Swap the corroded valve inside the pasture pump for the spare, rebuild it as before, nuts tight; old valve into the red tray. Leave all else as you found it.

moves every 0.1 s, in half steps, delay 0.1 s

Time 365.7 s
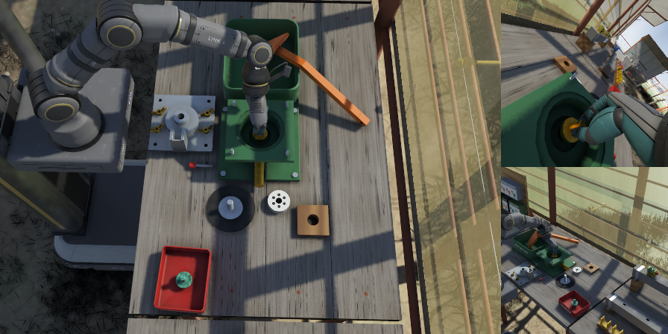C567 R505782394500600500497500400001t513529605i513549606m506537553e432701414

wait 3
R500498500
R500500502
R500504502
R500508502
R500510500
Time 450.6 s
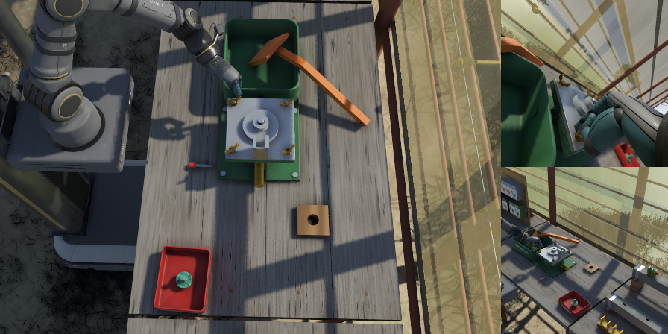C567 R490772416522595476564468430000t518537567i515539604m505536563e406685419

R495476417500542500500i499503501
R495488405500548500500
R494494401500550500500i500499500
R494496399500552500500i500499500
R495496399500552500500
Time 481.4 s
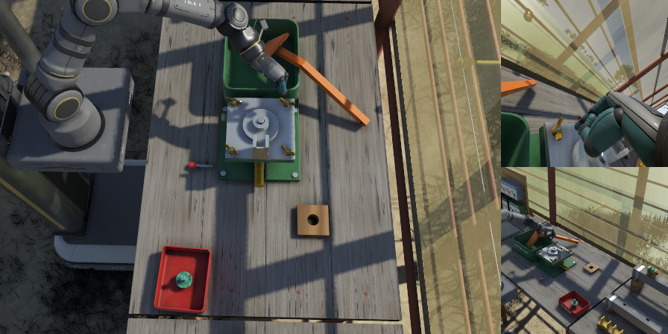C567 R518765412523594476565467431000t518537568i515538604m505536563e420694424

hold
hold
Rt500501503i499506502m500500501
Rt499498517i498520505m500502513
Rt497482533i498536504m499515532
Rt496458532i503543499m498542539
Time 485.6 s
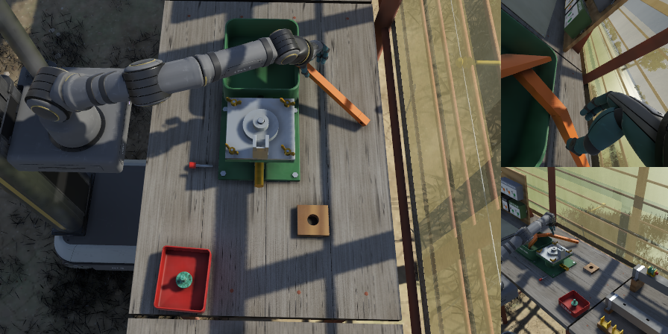C567 R541772436518598491564495576044t513512604i518567605m503568605e446719390

hold
hold
R500500498
hold
R500502498t500503500i500497500m500497500
R500512498t500505500i500495500m500495500
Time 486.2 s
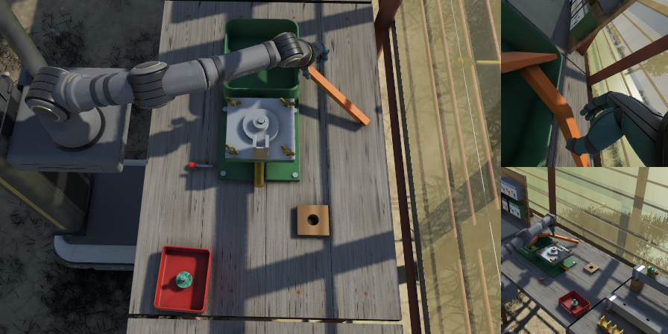C567 R542775437518598491561496579043t513512604i518567605m503567605e447722390

R500524498t500505500i500495500m500495500
R500534500t500504500i500495500m500495500
R500536500t500504500i500494500m500495500
R500528500t500504500i500494500m500495500
Rt500504500i500494500m500495500
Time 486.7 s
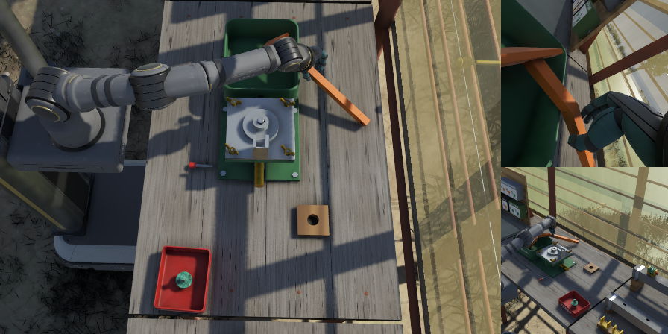C567 R542780437518598491561496579028t513518605i518558606m503559605e447724390

Rt500504500i500494500m500495500
Rt500504500i500494500m500495500
Rt500505500i500499500m500495500
Rt500505500m500495500
Rt500501500i500498500m500499500
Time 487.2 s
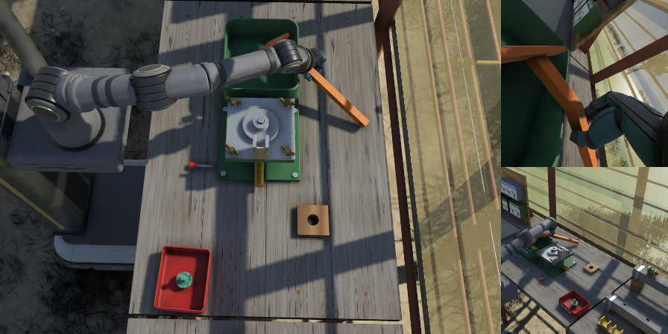C567 R542781437518598491561496579018t513523605i518554606m503553606e447724390

Rt500507498i500491498m500497498
Rt501514495i499487496m500494497
Rt502520493i499485494m500493497
hold
Rt502520493i500485494m501493497
R498496502498500498500i500486495
R499492504493500497500
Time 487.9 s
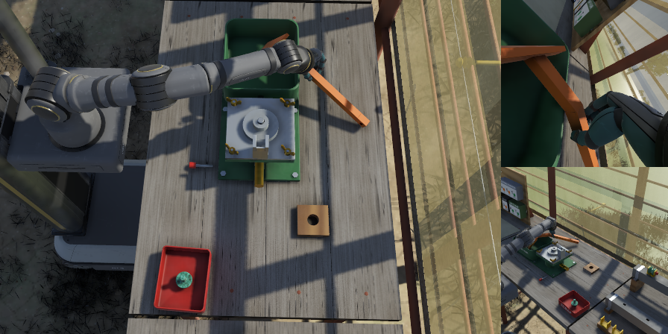C567 R542781437518598491561496579015t513524604i518551605m504552605e447724390

R498488509489498496500
R494482511487500495500
R483474508483506489500
R471464498483514485500
R461460488482522483500
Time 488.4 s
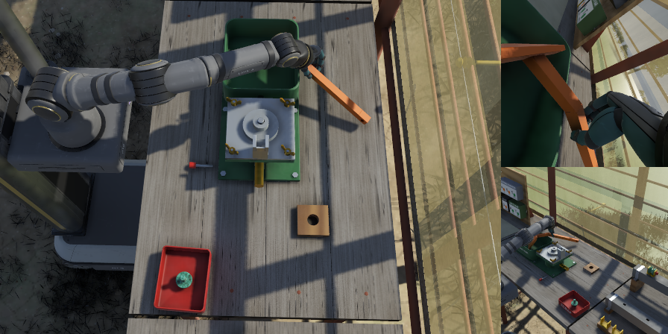C567 R541779438521596484562500579015t513524604i518551606m504552605e445718392

R454458483482528483500
R451462480484532483500
R450464478485536485500e439416549
R450466478485536487500e440430553
R451468480485538489500e444442556
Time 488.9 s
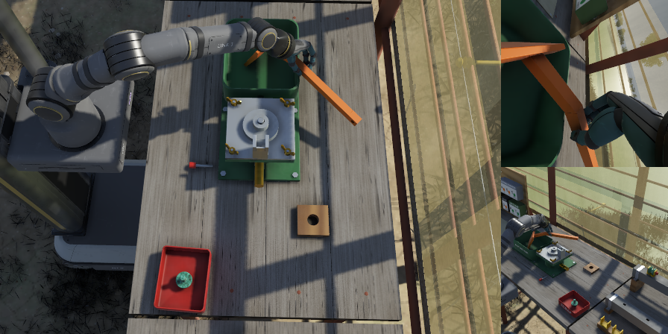C567 R533773435527591468575501566015t513524604i518551606m504552605e434700399

R452470485485538489500
R452470487486538491500
R453472491484538491500
R456472493484538491500
R456474495484538491500t503521493
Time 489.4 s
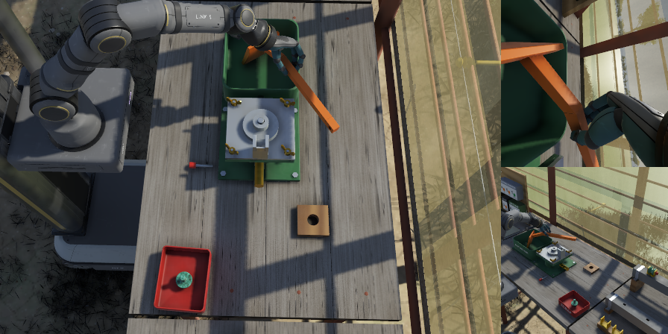C567 R523768432523585453589501546015t513524604i519551606m504552605e425693409

R456476497484538493500
R457478499487538495500
R459480500487538497500
R463484499489536498500
R465488499491534498500
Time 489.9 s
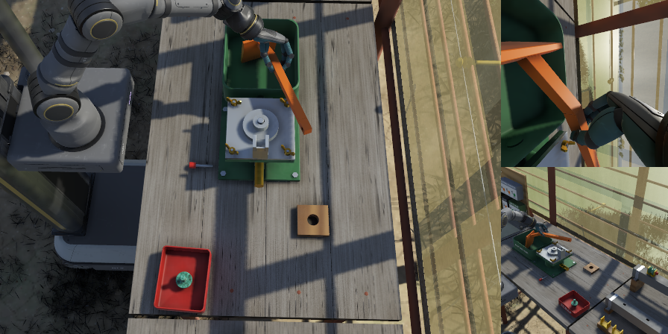C567 R515764431514580441597500522015t513524605i519551605m504552605e422692414

R469492498494530499500
R473494495496526499500
R478494494498522500500
R480496494500520500500
R484496493502518500500
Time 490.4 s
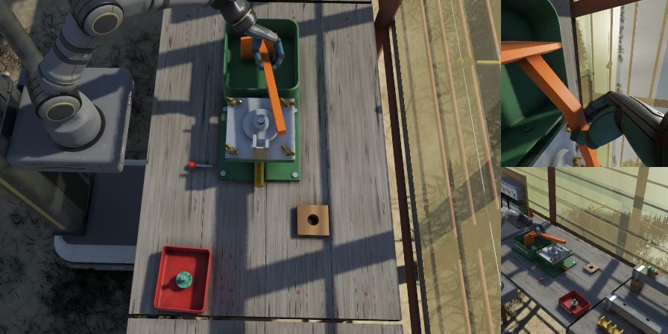C567 R509763430503578437600500505015t513524605i519550605m504552605e422693417

R485498495502516500500
hold
R493498497
Rt504522492m499494498
R500498498500502500500
